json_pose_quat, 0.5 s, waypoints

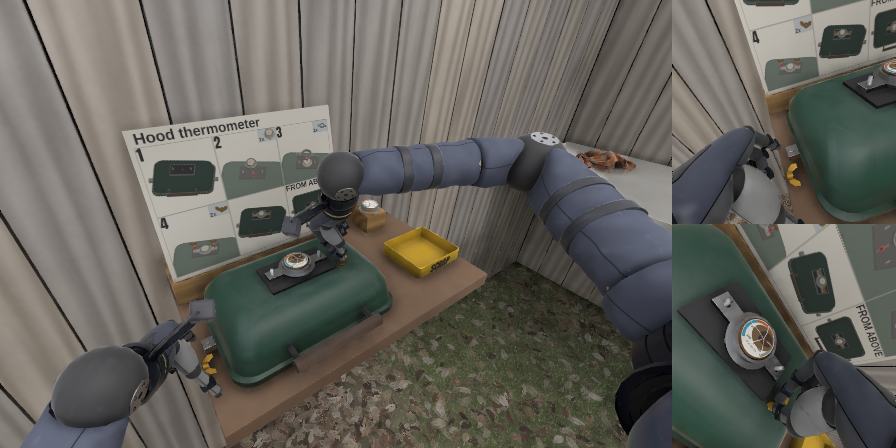R 556 -218 87, -24 -31 -92, 97 -8 -22, 0, tips 16 41 123, 17 53 125, 7 44 68, -10 41 60, -21 40 54. L 556 82 26, 0 -41 -91, -100 7 -3, 71, tips 15 12 123, 15 -104 124, 6 -44 74, -10 -40 66, -21 -39 60. Camera 181 141 486, 62 -58 -53, -67 -74 2
{"right": {"position": [0.556, -0.218, 0.087], "rotation": [0.031, 0.706, 0.679, -0.197], "gripper": 0.000, "thumb": [0.016, 0.041, 0.123], "index": [0.017, 0.053, 0.125], "middle": [0.007, 0.044, 0.068], "ring": [-0.010, 0.041, 0.060], "little": [-0.021, 0.040, 0.054]}, "left": {"position": [0.556, 0.082, 0.026], "rotation": [0.143, 0.665, -0.717, 0.154], "gripper": 0.071, "thumb": [0.015, 0.012, 0.123], "index": [0.015, -0.104, 0.124], "middle": [0.006, -0.044, 0.074], "ring": [-0.010, -0.040, 0.066], "little": [-0.021, -0.039, 0.060]}}

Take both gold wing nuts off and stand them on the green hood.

{"right": {"position": [0.557, -0.218, 0.099], "thumb": [0.016, 0.042, 0.124], "index": [0.017, 0.050, 0.126], "middle": [0.007, 0.044, 0.075], "ring": [-0.010, 0.040, 0.066], "little": [-0.021, 0.039, 0.060]}, "left": {"thumb": [0.015, 0.011, 0.123], "index": [0.015, -0.106, 0.124]}}
